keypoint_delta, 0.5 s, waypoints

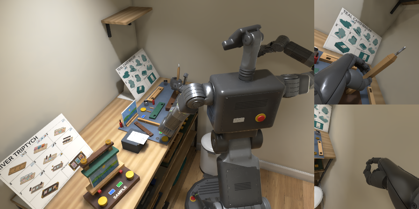R 606 683 1362, -8 97 25, -29 -26 92, 0, tips 32 78 95, 28 110 121, 6 40 64, -10 38 59, -22 37 55. L 96 852 1450, 29 27 92, 95 4 -31, 9, tips 14 -35 124, 24 -59 125, 6 -59 125, -10 -43 55, -22 -41 51. Base. Camera 1860, -4 59 80, 100 7 0

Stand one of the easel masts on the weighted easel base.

R501500500499500500499500500i500500500m500500500r500499500l501500501 L490509495495490505512493499t500483494i498507497m500509496r500501500l500500500 B500500500
